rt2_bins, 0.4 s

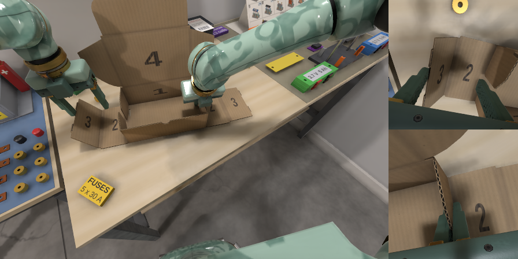R 571 -111 18, 42 1 -91, 2 -100 0, 2. L 559 197 79, 0 -4 -100, 3 -100 4, 77. Base. Camera 202 -15 409, 55 -13 -82, -22 -98 0

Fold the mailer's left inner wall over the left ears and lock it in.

0 128 128 128 128 128 128 255 128 145 127 125 127 127 128 128 128 128
